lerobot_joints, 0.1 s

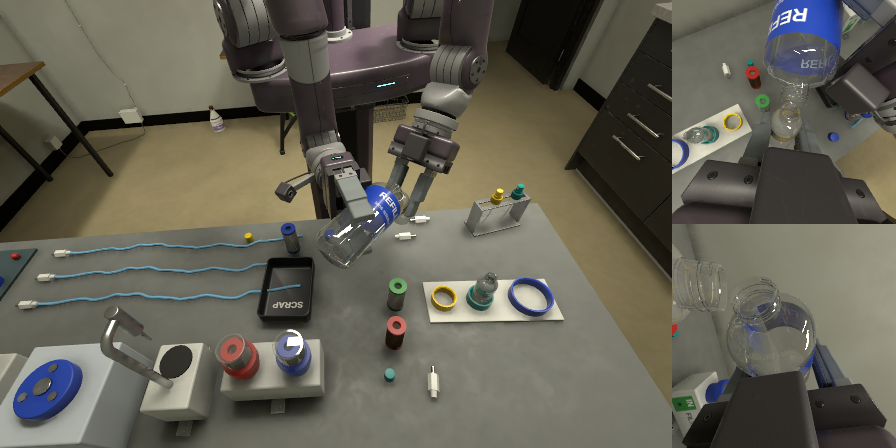R joints -20 18 75 83 15 -87 -93, 527 -79 266, 100 9 0, -1 3 100, 63. L joints -14 20 33 113 -51 -27 18, 442 11 211, 39 -47 -79, -76 -65 0, 33. Torso joints 802. Base. Camera 793 -141 596, -66 7 -75, 19 98 -7
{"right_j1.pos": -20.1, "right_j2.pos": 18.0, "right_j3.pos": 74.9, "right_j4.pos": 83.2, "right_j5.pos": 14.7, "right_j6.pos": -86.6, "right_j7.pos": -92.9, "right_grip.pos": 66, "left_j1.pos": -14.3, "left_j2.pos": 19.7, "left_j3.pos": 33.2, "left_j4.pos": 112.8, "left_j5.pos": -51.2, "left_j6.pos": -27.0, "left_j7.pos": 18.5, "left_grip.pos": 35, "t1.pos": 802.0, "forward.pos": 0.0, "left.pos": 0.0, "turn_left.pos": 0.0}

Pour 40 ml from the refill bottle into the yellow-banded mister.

{"right_j1.pos": -19.9, "right_j2.pos": 18.3, "right_j3.pos": 75.0, "right_j4.pos": 82.9, "right_j5.pos": 14.5, "right_j6.pos": -87.1, "right_j7.pos": -93.0, "right_grip.pos": 56, "left_j1.pos": -14.3, "left_j2.pos": 19.7, "left_j3.pos": 33.2, "left_j4.pos": 112.8, "left_j5.pos": -51.2, "left_j6.pos": -27.0, "left_j7.pos": 18.5, "left_grip.pos": 0, "t1.pos": 802.1, "forward.pos": 0.0, "left.pos": 0.1, "turn_left.pos": 0.0}
